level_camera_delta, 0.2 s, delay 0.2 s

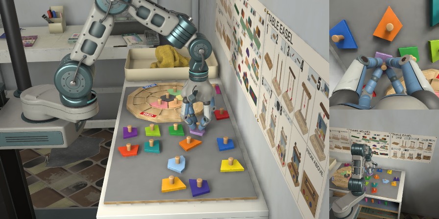R 89 617 1089, 0 100 0, -50 0 87, 19, tips 0 -18 158, 18 0 157, 0 20 157, -19 0 157. Base. Camera 655, -2 46 89, 100 3 0

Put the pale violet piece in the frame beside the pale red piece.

R501500500500500500481t500507500i494500500m500495500r505500500 B500500500
